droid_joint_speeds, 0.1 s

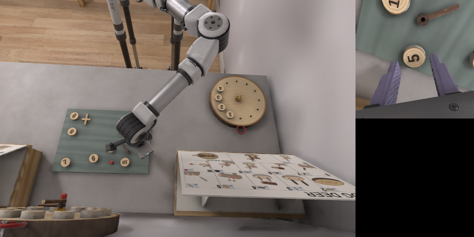R joints -43 97 102 93 83 78 10, 784 -19 831, -1 0 -100, -84 -54 1, 41. Torso joints 612. Base. Camera 970 70 1558, -38 7 -92, 5 100 5

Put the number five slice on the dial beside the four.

[0.04, -0.09, 0.10, -0.04, 0.09, -0.09, -0.01, 0.63, 0.000, 0.000, 0.000, 0.00]
